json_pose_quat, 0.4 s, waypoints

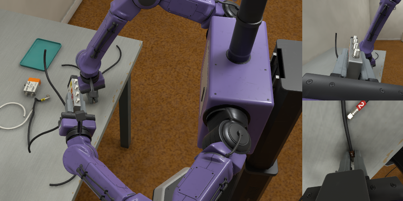R 522 -137 813, 0 0 -100, -87 -50 0, 12. L 506 103 1109, 31 -95 0, -89 -29 -34, 24. Camera 231 833 2049, 4 -63 -78, -99 -11 4
{"right": {"position": [0.522, -0.137, 0.813], "rotation": [0.002, 0.865, -0.502, 0.000], "gripper": 0.012}, "left": {"position": [0.506, 0.103, 1.109], "rotation": [0.310, 0.491, -0.510, 0.634], "gripper": 0.024}}

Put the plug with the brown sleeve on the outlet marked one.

{"right": {"position": [0.523, -0.137, 0.966], "gripper": 0.000}, "left": {"rotation": [0.309, 0.490, -0.511, 0.635], "gripper": 0.000}}
